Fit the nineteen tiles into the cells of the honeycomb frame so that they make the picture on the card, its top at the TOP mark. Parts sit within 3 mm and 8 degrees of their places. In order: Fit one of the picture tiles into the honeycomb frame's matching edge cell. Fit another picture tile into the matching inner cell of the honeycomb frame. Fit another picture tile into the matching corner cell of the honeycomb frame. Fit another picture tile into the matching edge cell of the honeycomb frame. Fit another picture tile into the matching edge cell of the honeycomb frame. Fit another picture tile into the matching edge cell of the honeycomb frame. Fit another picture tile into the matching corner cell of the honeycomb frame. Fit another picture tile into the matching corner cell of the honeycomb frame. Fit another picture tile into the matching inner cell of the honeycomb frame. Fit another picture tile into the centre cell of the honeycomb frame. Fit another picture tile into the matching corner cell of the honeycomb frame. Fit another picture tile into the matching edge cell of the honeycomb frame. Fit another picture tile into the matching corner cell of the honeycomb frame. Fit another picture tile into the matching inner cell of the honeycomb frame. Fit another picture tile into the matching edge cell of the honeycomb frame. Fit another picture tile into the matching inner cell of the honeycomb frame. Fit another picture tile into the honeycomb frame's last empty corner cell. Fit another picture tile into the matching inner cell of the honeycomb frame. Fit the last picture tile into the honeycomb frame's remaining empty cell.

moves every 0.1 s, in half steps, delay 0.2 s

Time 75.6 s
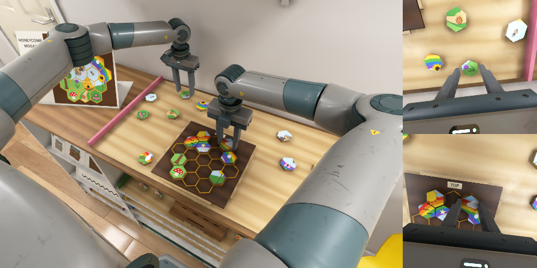C549 R521658373500600500587500451045e577572312 L480659447500600500412500547056e409577402

L501506496
hold
R500500498
L498498498
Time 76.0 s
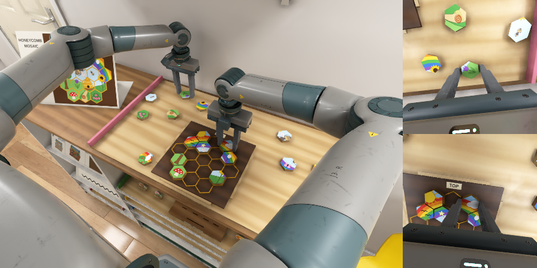C549 R521661373500600500587500451045e576574312 L480662447500600500412500547056e409578402

hold
hold
R500500498500500500511 L498498498502500500479
hold
hold
